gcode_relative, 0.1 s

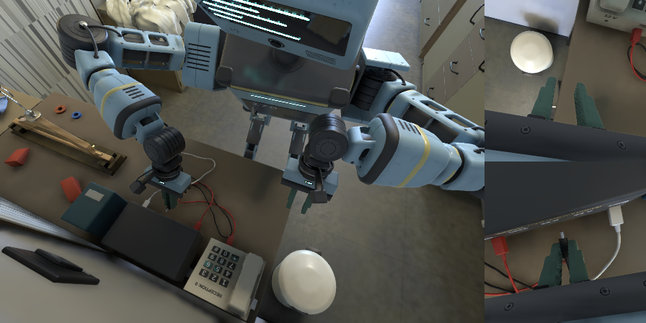R 522 -223 56, 35 -5 -94, -13 -99 1, 10. L 455 118 133, 33 -3 -94, -9 -100 0, 27. Base. Camera 675 51 669, -49 -16 -86, -30 95 -1

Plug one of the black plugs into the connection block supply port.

T1 G91 G1 X1.5 Y2.6 Z-5.1 A0.2 B0.1 C0.4 S0.0
